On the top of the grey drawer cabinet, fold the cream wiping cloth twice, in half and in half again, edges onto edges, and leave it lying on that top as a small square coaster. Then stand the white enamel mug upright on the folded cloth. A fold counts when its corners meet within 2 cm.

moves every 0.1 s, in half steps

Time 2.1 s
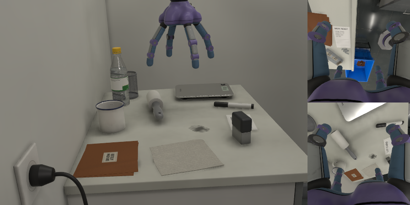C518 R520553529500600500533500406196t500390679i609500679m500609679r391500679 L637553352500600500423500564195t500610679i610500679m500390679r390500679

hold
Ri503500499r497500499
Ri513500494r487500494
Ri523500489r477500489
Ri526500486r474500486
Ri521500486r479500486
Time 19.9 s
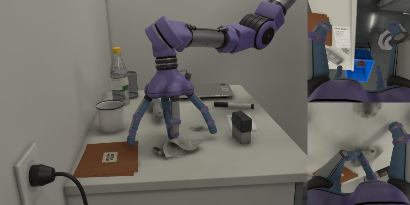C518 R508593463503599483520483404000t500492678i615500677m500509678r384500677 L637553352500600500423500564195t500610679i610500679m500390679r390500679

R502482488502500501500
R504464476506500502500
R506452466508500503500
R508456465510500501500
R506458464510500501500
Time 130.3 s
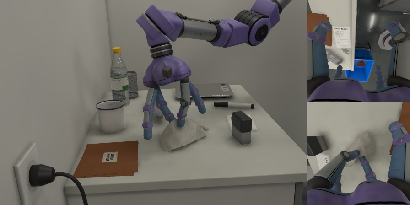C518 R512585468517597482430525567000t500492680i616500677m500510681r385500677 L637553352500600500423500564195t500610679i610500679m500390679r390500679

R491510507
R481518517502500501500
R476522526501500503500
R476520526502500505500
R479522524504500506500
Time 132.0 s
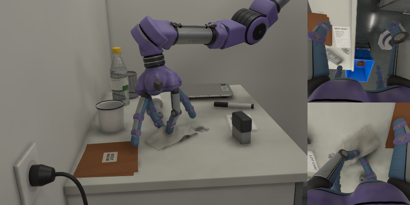C518 R504593476512598488429517568000t500491679i624500673m500510679r376500673 L637553352500600500423500564195t500610679i610500679m500390679r390500679

R500484500t500487500i516500489m500515501r482500487
R500474500500498500500t500495499i513500490m500509501
R501460498499486502500t500499499m500503500
R503452497501472504500m500500501
R506462496501462504500
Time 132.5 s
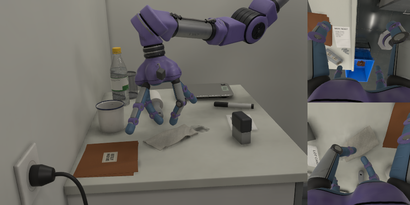C518 R504585476511599489422516560027t500477679i645500658m500523679r354500657 L637553352500600500423500564195t500610679i610500679m500390679r390500679

R509478493501460504500
R512492491502462505500
R512496491502462505500
R512498491501462504500
R512498491501462504500
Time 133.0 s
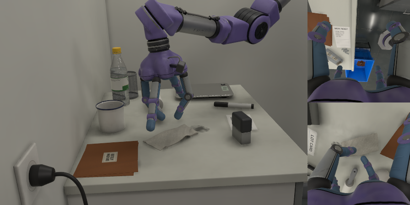C518 R507582474510599493405511530027t500477679i646500658m500523679r354500657 L637553352500600500423500564195t500610679i610500679m500390679r390500679

R512500489501462504500
R512502489501462504500
R512502491501464504500
R512502491501464504500
R512502489501462504500
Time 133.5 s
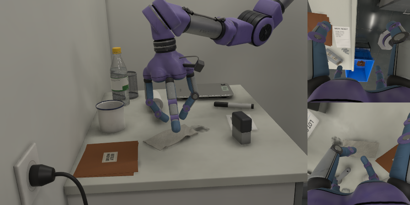C518 R510582471507600497400507496027t500477679i646500658m500523679r354500658 L637553352500600500423500564195t500610679i610500679m500390679r390500679

R514504490500462506500
R514504490500462506500
R512502489501462504500
R512502489502462505500
R512502489502464505500
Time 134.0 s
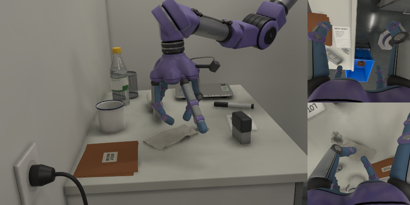C518 R513582469503600499408502462027t500477679i646500658m500523679r354500658 L637553352500600500423500564195t500610679i610500679m500390679r390500679

R513504492501464504500
R512502491501466504500
R508502494499478504500
R503500497499492502500
hold
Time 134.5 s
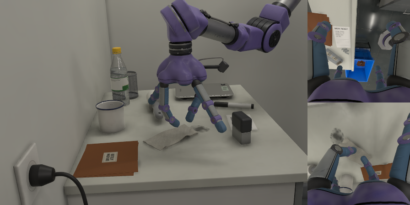C518 R515583467499600500419499442027t500477679i646500658m500523679r354500658 L637553352500600500423500564195t500610679i610500679m500390679r390500679

hold
hold
R481512512501494498500t500495500m500505499
R464524523501490498500
R458536528500490500500m500505500
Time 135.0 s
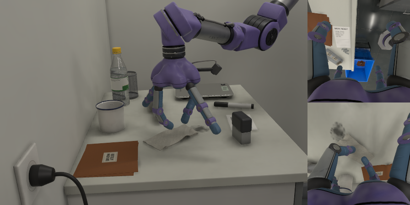C518 R511586470501600500421501438035t500472679i646500658m500527678r354500658 L637553352500600500423500564195t500610679i610500679m500390679r390500679

R469538521500492500500
R483532511
R492522504
R500512500
hold
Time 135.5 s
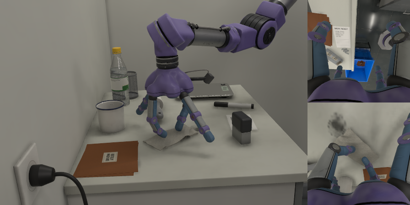C518 R507592472501600500423501436037t500472679i646500658m500528679r354500658 L637553352500600500423500564195t500610679i610500679m500390679r390500679

hold
hold
R502502501
R502504501499498502500
R503508503
R502512501
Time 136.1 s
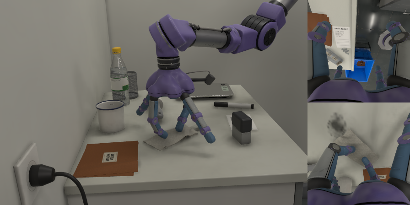C518 R508593472500600500424500435037t500472679i646500658m500528679r354500658 L637553352500600500423500564195t500610679i610500679m500390679r390500679

R500512500
R500512500
R500512500
R500500500
Rt500499501
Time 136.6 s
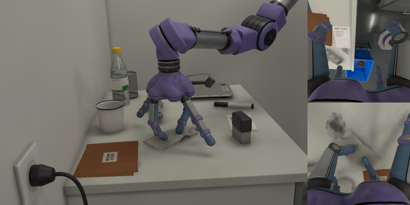C518 R508595472500600500424500435036t500473678i646500658m500527678r354500658 L637553352500600500423500564195t500610679i610500679m500390679r390500679

hold
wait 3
Rt500501500m500499500
R501502503t500505500m500495500
hold
R501504503500502500500t500505500m500495500
